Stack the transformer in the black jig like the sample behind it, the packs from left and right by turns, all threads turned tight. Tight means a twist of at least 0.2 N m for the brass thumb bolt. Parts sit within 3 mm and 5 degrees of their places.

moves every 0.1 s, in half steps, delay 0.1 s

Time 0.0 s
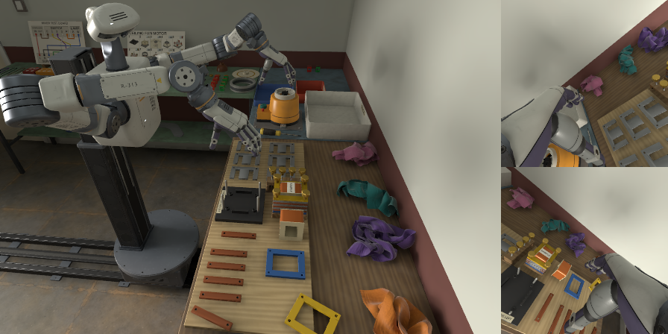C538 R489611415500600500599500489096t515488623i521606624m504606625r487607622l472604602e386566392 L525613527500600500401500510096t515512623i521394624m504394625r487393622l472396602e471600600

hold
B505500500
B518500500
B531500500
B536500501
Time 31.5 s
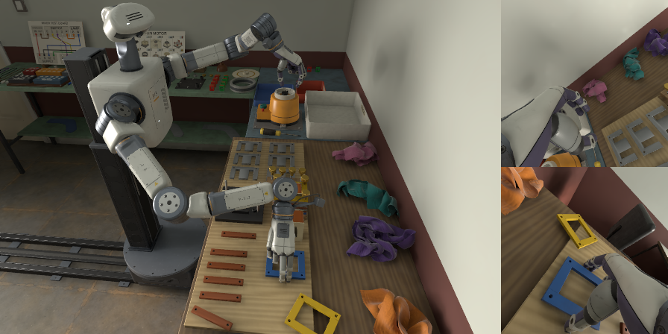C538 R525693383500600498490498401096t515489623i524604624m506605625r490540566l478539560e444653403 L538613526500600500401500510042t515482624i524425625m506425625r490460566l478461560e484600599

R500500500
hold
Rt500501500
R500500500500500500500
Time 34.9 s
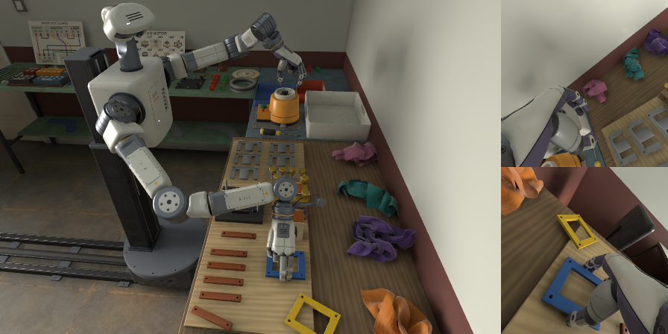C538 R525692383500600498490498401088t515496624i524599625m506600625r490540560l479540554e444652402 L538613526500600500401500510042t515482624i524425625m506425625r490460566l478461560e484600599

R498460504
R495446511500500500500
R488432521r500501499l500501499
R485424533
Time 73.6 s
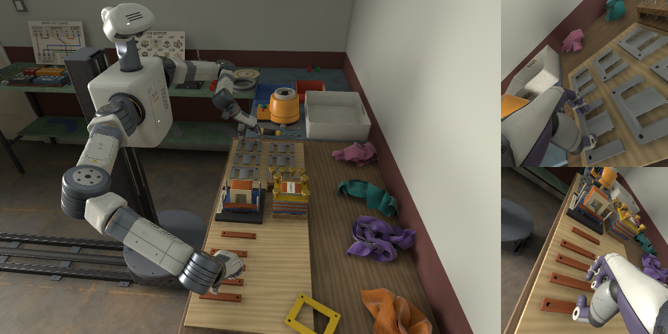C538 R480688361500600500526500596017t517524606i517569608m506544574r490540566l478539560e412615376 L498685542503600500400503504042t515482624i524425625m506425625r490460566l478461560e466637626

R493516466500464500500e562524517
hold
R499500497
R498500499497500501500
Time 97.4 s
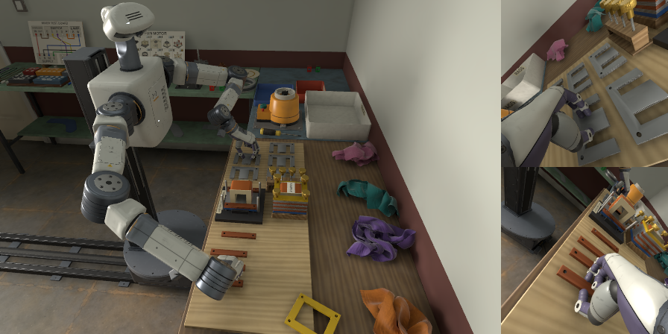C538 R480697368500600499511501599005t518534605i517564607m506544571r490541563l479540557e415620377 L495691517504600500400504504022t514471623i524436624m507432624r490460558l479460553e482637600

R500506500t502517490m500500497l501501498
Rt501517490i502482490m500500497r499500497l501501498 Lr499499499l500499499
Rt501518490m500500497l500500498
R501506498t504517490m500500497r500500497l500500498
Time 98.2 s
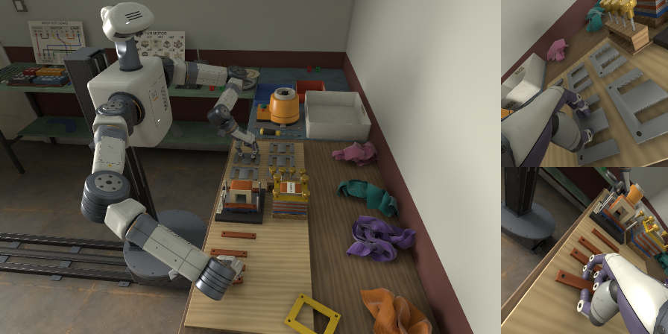C538 R480697368500600500510500599004t515535605i519565607m506545563r490541557l479540552e415620377 L495691517504600500400504504022t513471623i523436624m506432625r490458556l478459551e482637600

R503500499t507518490i503482490r500501499l500501499 L501500498
R501494498 L501494498
R500486500 L500484500
R500476500r499501499 L500474500
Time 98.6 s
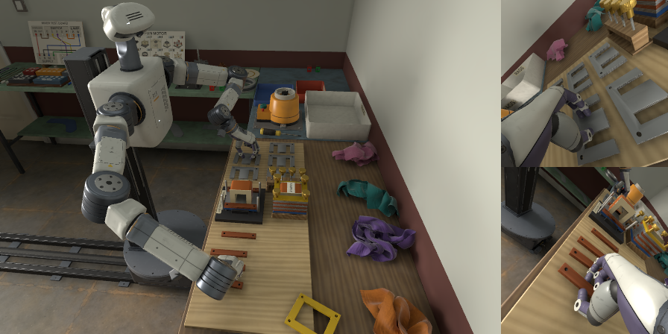C538 R480696367500600499510501599005t520534606i518564607m506545563r490542557l478541551e415620377 L495691517503600500400503504022t513471623i523436624m506431625r490458556l478459551e482637600

R497468501 L500468500
R498468499 L500466500
R500480500 L500476500
L500488500
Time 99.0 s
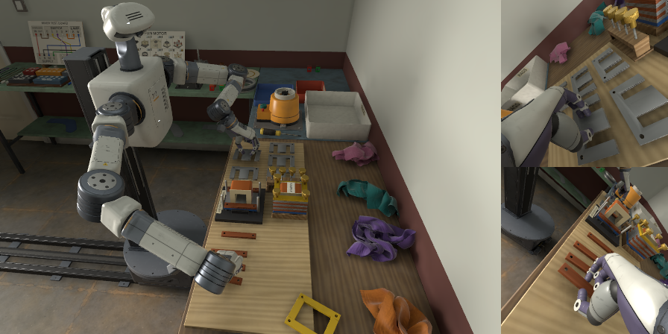C538 R480691367500600499511501599005t520534606i518564607m506545563r489543556l478542551e413619377 L495685517503600500400503504022t513471623i523436624m506431625r490458556l478459551e483634600

hold
hold
R491486505 L511498501500512500500
R481474509 L525496503500524500500
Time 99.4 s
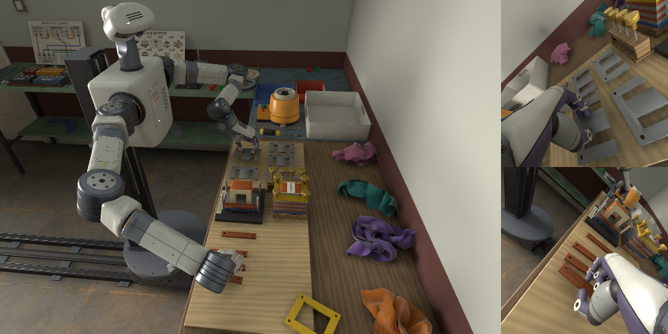C538 R480690368500600499511501599005t520534606i518564607m506545563r489543556l478542551e412618377 L496685517503600500400503505022t513471623i523436624m506432625r490458556l478459551e483634600

R473460512 L535496505500532500500
R467452516t502519488 L535496505500534500500
R465450515 L538496504500536500500e488476536
R465450515 L538496504500538500500e487476538
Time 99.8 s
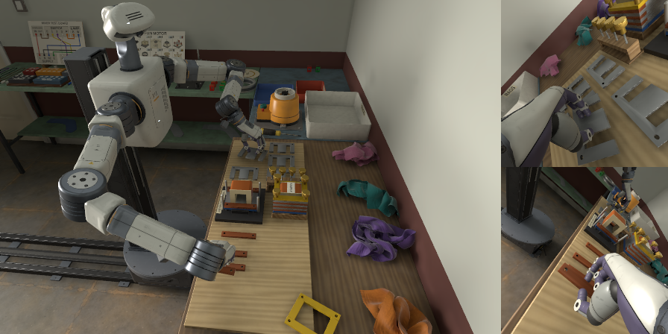C538 R474682370500600499511501599005t519534606i518564607m506545563r489543556l478542551e404616375 L502684517503600500404503527022t513471623i523436624m506431625r490458556l478459551e481631607

R470458513 L540496505498538499500e486480531
R477466512 L538496504498536499500e488482527
R489480506 L535496505498532499500
R495494502 L531496503500528500500
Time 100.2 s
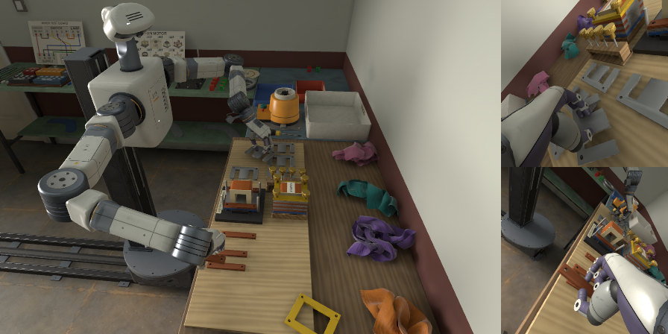C538 R468674373500600499511501599005t519534606i518564607m506545563r489543556l478542551e395615374 L511684518503600499415503552022t513471623i523436624m506431625r490458556l478459551e478627614

L519496502500518500500
hold
hold
R500498500
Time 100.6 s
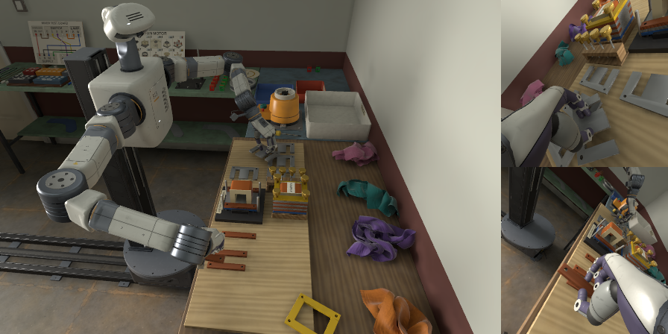C538 R468674373500600499511501599005t519534606i518564607m506545563r489543556l478542551e394616374 L514684519502600498421503561022t513471623i523436624m506431625r490458556l478459551e477625616

hold
R502500501 L499498502 B500500499
R505500504 L500498504 B500500498
R508498506500498500500 L498498508500498500500 B500500496
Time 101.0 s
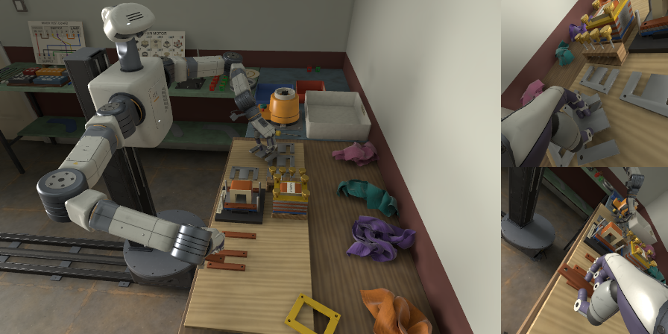C538 R468674373500600499511501599005t519534606i518564607m506545563r489543556l478542551e394616374 L514684519502600498421503561022t513471623i523436624m506431625r490458556l478459551e477625616

R512498508 L499498511 B500500494
R514498508500496500500 L499498513500496500500 B500500493
R517500510500496500500 L500496515500496500500 B500500492
R521500512500496500500t501518488 L498496519500496500500 B500500490
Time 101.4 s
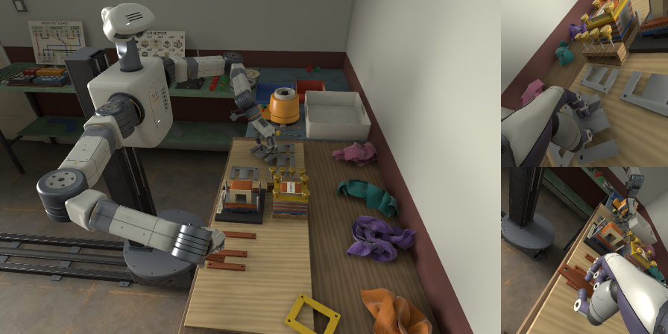C538 R468674373500600499510501599005t519534606i518564607m506545563r489543556l478542551e395615374 L514684519502600498420503560022t513471623i523436624m506431625r490458556l478459551e477625616

R524500515500496500500 L498498523500496500500 B500500488
R526498516500494500500 L497498525500494500500 B500500486
R529498518500494500500 L499498526500494500500 B500500485
R531498519500494500500 L500498529500494500500 B500500484
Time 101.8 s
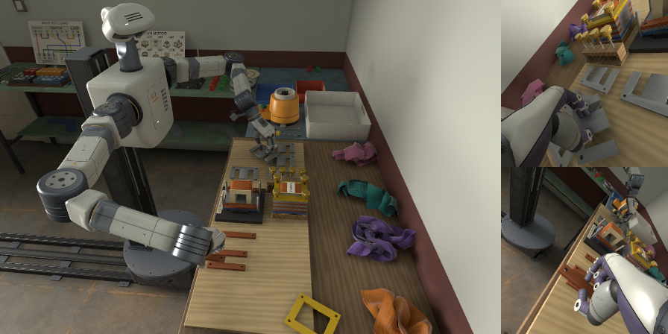C538 R468674373500600499510501599005t519534606i518564607m506545563r489543556l478542551e395615374 L514684519502600498420503560022t513471623i523436624m506431625r490458556l478459551e478625616

R534498522500494500500 L498498532500494500500 B500500483
R538498524500492500500 L499496535500492500500 B500500482
R539498525500492500500e543492507 L499496537500492500500e481494527 B500500481
R541500525500492500500 L498498539500492500500e481490527 B500500479
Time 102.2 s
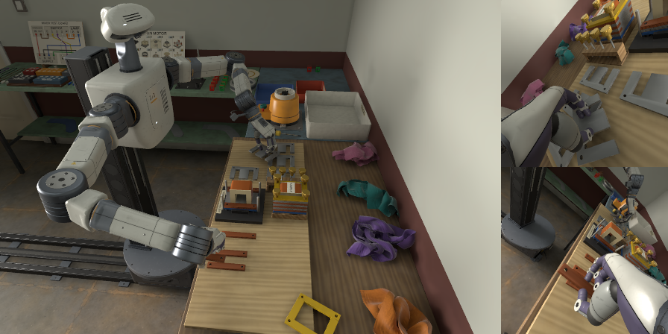C538 R469674373500600499510501599005t519534606i518564607m506545563r489543556l478542551e395615374 L514684519502600498420503560022t513471623i523436624m506431625r490458556l478459551e480625617

R543500526501492498500 L499498541501492498500 B500500478
R544500529500490500500 L499496541501490498500 B500500478
R546498530500490500500 L498496543500490500500 B500500477
R548498531500490500500 L497498545499490502500 B500500476
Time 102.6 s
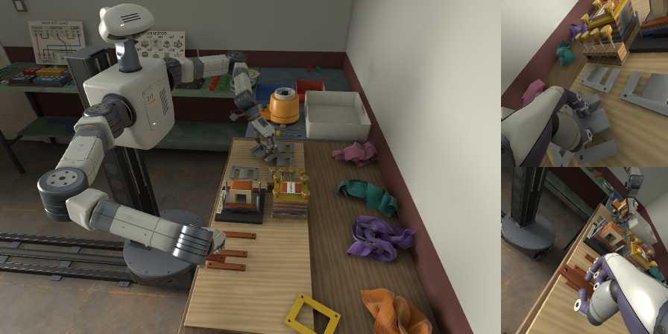C538 R469674373500600500510501600005t519534606i518564607m506545563r489543556l478542551e395614374 L514684519503600498420504560022t513471623i523436624m506431625r490458556l478459551e482624617

R549498531500490500500 L498498548500490500500 B500500475
R548498531500490500500e552494511 L499498546500490500500 B500500475
R549500531500490500500e552496511 L499498546500490500500 B500500475
R549498531499490497500e548494511 L498498548500490500500 B500500475
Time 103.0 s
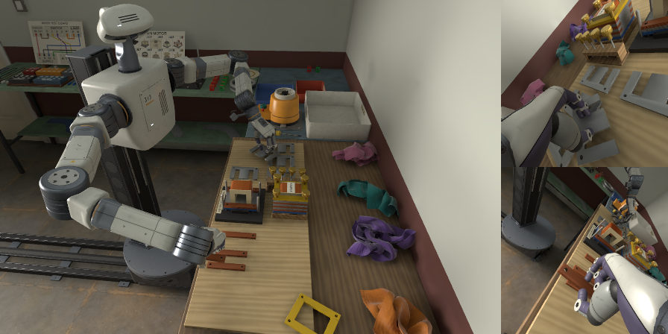C538 R468674373499600500510500599005t519534606i518564608m506545563r489543556l478542551e396614375 L514684519502600498420503560022t513471623i523436624m506431625r490458556l478459551e483624617

R550500534501490498500 L498496548502490501500 B500500474
R551498532500490500500 L498498548502490501500 B500500474
R551500532500490500500 L498498548500490500500 B500500474
R551498532500490500500 L498498548500490500500 B500500475
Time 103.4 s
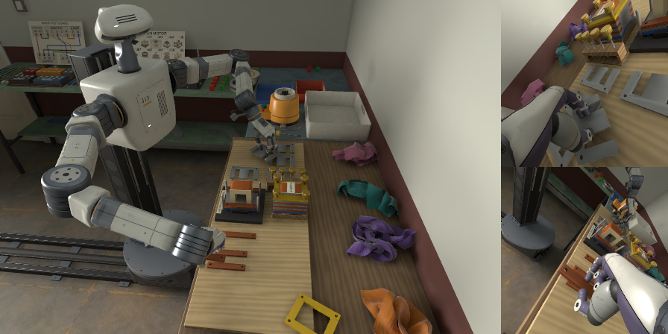C538 R469674373500600500510500599005t519534606i518564608m506545563r489543556l478542551e396614376 L514684519502600498420503560022t513471623i523436624m506431625r490458556l478459551e485623617

R549498531500490500500 L498496548500490500500 B500500474
R549498531500490500500 L496496547500490500500 B500500475
R548500531500490500500 L499498546501490498500 B500500475
R548500531500490500500 L498498543501490498500 B500500476
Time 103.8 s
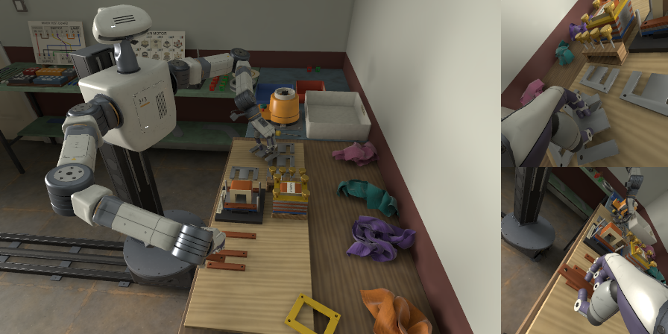C538 R469674373500600500510500599005t519534606i518564608m506545563r489543556l478542551e397615379 L514684519503600498420503560022t513471623i523436624m506431625r490458556l478459551e485621617

R546500530500490500500e549498518 L498498543500490500500 B500500477
R546498530500490500500e551498519 L498496543500490500500 B500500477
R543498526498492499500e544500518 L499496541500492500500 B500500478
R539500525498492499500t500518488e543502517 L499498537500492500500 B500500479
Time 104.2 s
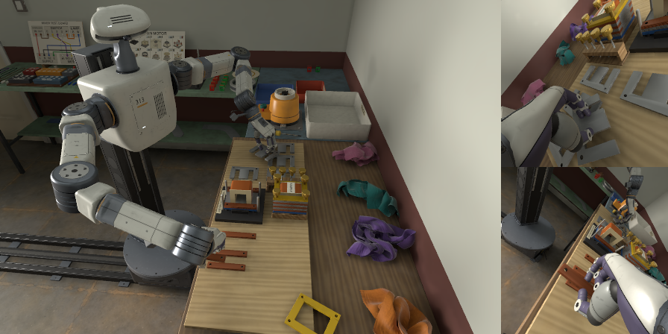C538 R469674373500600500510500600005t519534606i518564608m506545563r489543556l478542551e398615381 L514684519503600498420503560022t513471623i523436624m506431625r490458556l478459551e486620617

R539498525500492500500e544502520 L499498537500492500500 B500500481
R538498524500492500500e543500517 L498498534500492500500 B500500482
R534500522500494500500e541500516 L498498532500494500500 B500500483
R530498520500494500500 L498498528500494500500 B500500484
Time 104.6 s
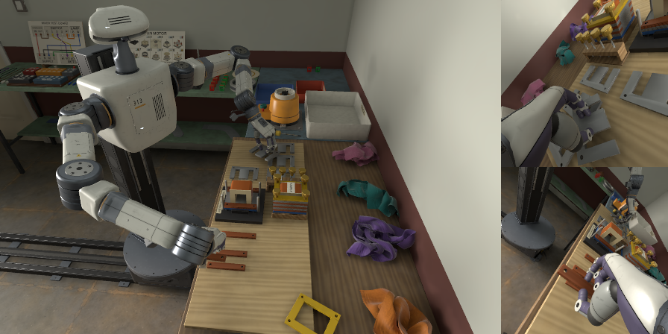C538 R469674373500600499510501599005t518535606i518564608m506545563r489543556l478542551e399615384 L514684519503600498420503560022t513471623i523436624m506431625r490458556l478459551e485618617

R529498518500494500500 L498498528500494500500 B500500485
R526498516500494500500 L499496526500494500500 B500500486
R524500515500496500500 L499496522500496500500 B500500488
R520500514500496500500 L500498520500496500500 B500500489
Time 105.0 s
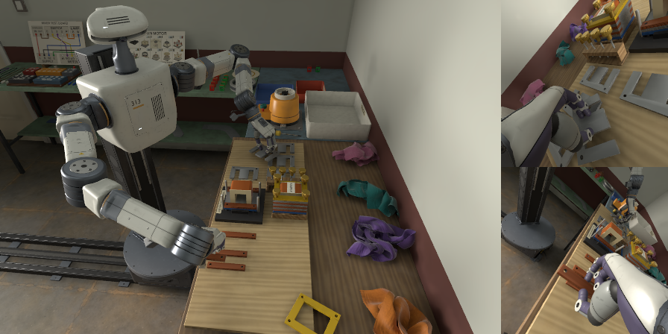C538 R469674373500600499510501599005t518535606i518564608m506545563r489543556l478542551e401616386 L514684519503600498420503560022t513471623i523436624m506431625r490458556l478459551e485617616

R517500510500496500500 L499498517500496500500 B500500491
R514498508 L500498515 B500500493
R510498507500498500500 L499496511500498500500 B500500494
R508498506 B500500496
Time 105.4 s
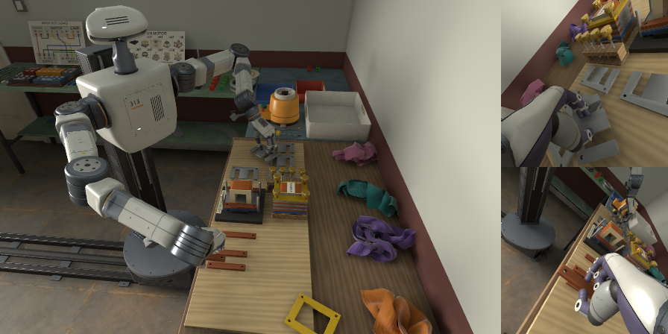C538 R468674373500600500510501599005t518535606i518564608m506545563r489543556l478542551e402617389 L514684519502600498420503561022t513471623i523436624m506431625r490458556l478459551e485616616

L498496504 B500500497
L499498502
hold
R500498500
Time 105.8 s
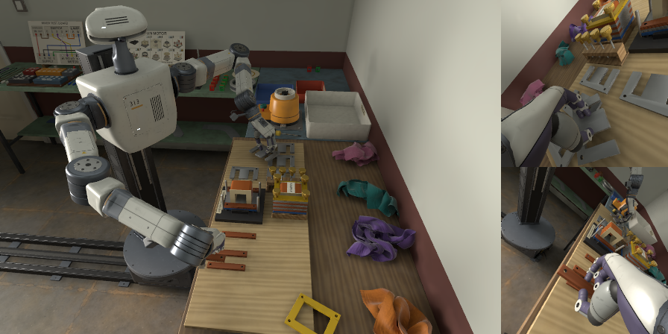C538 R468674373500600500511500599005t518535606i518564608m506545563r489543556l478542551e402617389 L514684519502600498421503561022t513471623i523436624m506431625r490458556l478459551e485616616

hold
hold
hold
L496486485500510500500
L491472467500522500500
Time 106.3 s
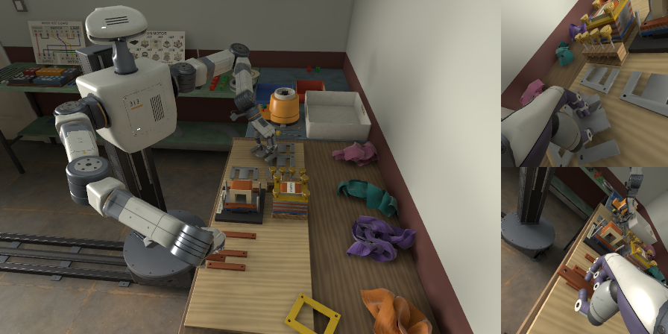C538 R469674373500600500511501599005t518535606i518564608m506545563r489543556l478542551e402617389 L514684519502600498421503561022t513471623i523436624m506431625r490458556l478459551e485616615

L488462453500532500500
L487458448500536500500
L486456445500538500500
L486456445500540500500
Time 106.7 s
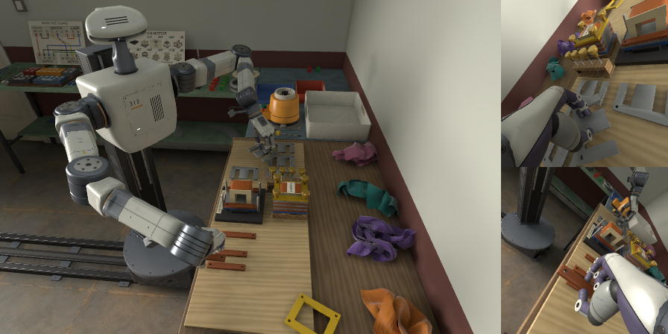C538 R469674373500600499511501599005t518535606i518564608m506545563r489543556l478542551e402617389 L511677509502600497437503577022t513471623i523436624m506431625r490458556l478459551e490617611

L486456445500540500500
L486456445500538500500
L484456444500538500500
L486458445500538500500
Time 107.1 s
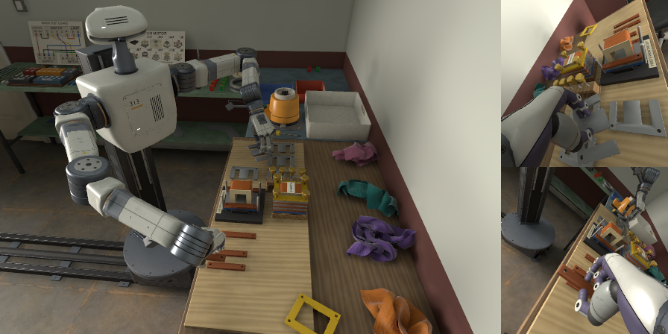C538 R469674373500600499511501599005t518535606i518564608m506545563r489543556l478542551e402617389 L509669499501600497458503591022t513471623i523436624m506431625r490458556l478459551e495617605

L486464443500538500500
L486472445500538500500
L486482445498538499500e533496447
L486488445499538497500e531496446
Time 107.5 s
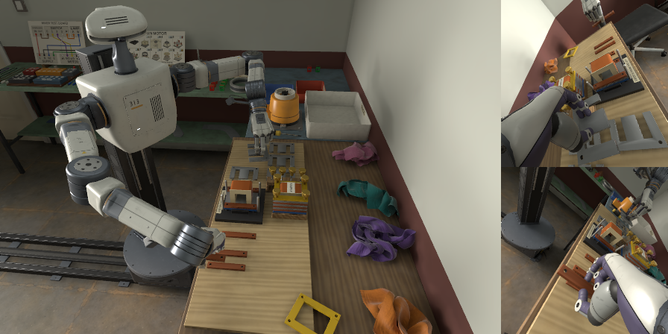C538 R469674373500600499511501599005t518535606i518564608m506545563r489543556l478542551e402617389 L506662486500600498487502599022t513471623i523436624m506431625r490458556l478459551e505617592

L486494445501538498500e531498442
L486496445500538500500
L486496445500538500500
L485496447500538500500
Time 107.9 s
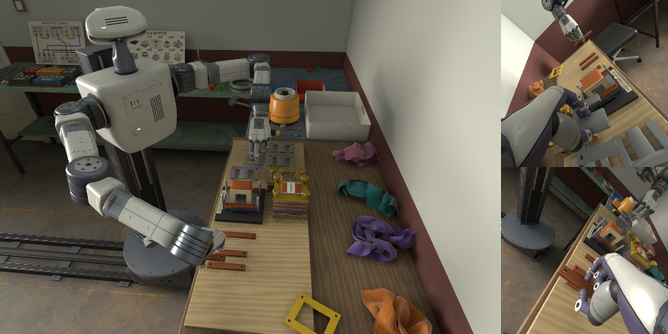C538 R469674373500600499511501599005t518535606i518564608m506545563r489543556l478542551e402617389 L503661476500600498512502599022t513471623i523436624m506431625r490458556l478459551e510617582

L485498447500538500500
L486498445500538500500
L487496446498538499500
L486496443498538499500
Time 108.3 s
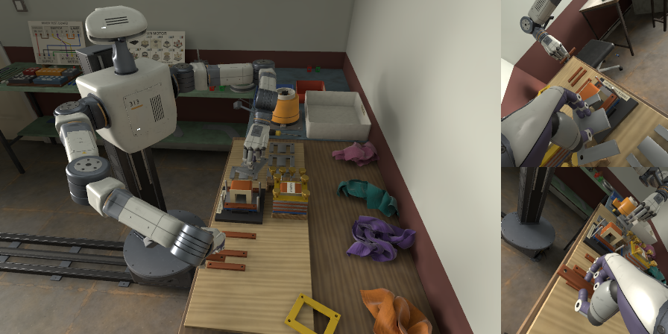C538 R469674373500600499511501599005t518535606i518564608m506545563r489543556l478542551e402617389 L500661464499600498538502592022t513471623i523436624m506431625r490458556l478459551e514619568

L486498445501538498500e508504420
L486498445501538498500e504502418
L486496445498538499500e501500417
L486498445498538499500
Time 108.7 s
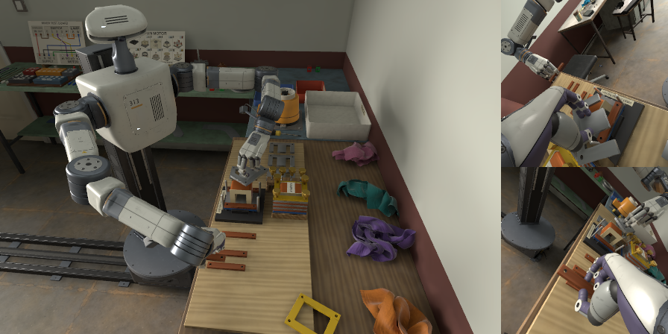C538 R469674373500600499511501599005t518535606i518564608m506545563r489543556l478542551e402616389 L498661453499600498562502578022t513471623i523436624m506431625r490458556l478459551e516620552

L485496447501538498500
L485496447501538498500
L484496444500538500500
L486498445500538500500
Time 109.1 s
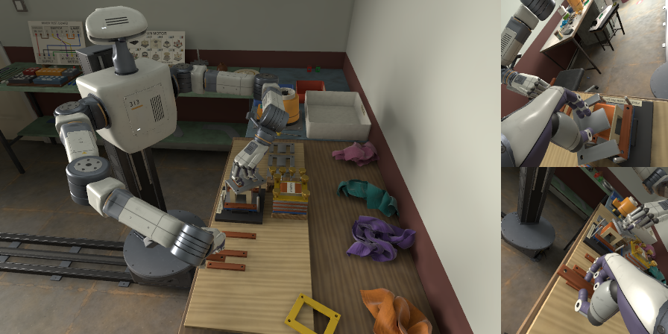C538 R469674373500600499511501599005t518535606i518564608m506545563r489543556l478542551e402617389 L495661441499600498581501558022t513471623i523436624m506431625r490458556l478459551e514621534

L486498445498538499500
L486498445499538497500
L486498445499538497500
L485502447500536500500
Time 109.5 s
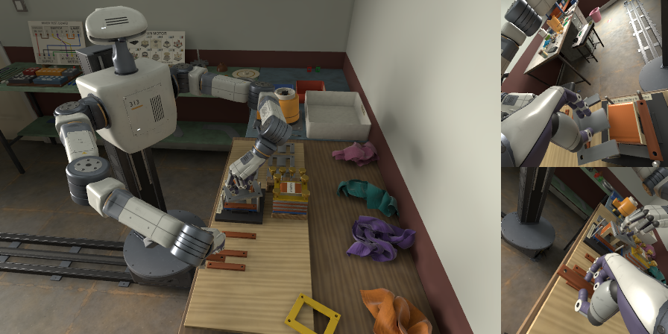C538 R469674373500600499511501599005t518535606i518564608m506545563r489543556l478542551e402617389 L492661430499600498594502534022t513471623i523436624m506431625r490458556l478459551e509621515

L487522457500532500500e451494420
L490544465499526497500
L494560475499518497500
L497566483500512500500
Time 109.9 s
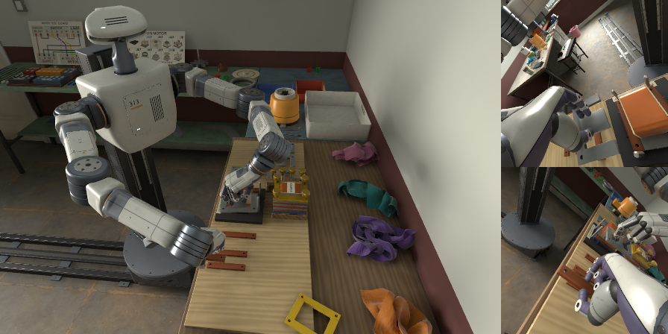C538 R468674373500600500511501599005t518535606i518564608m506545563r489543556l478542551e402617389 L489667419499600498600501509022t513471623i523436624m506431625r490458556l478459551e496622496

L498558499500508500500
L500540515
L504522530498502499500
L504510535
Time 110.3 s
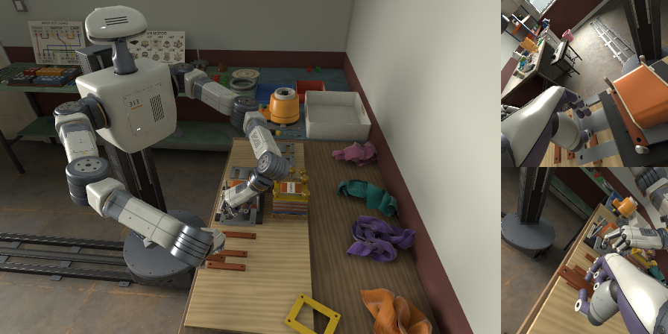C538 R468674373500600500511500599005t518535606i518564608m506545563r489543556l478542551e402617389 L489679420499600499600501504022t513471623i523436624m506431625r490458556l478459551e496628497

L503502523500500500500
hold
hold
hold
